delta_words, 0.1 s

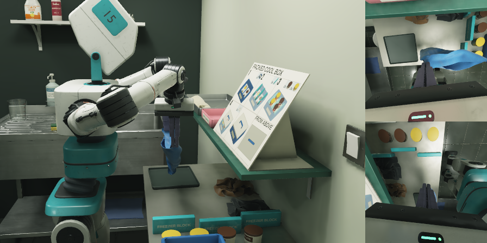R -22 363 1162, 2 97 25, -100 1 3, 2. L -61 363 1372, 7 100 1, 23 0 -97, 3. Base. Camera 673, 0 24 97, 100 -1 0

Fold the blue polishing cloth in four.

R tipaway 0 close 2 L left 1 away 3 tipaway 0 open 3 B500500500
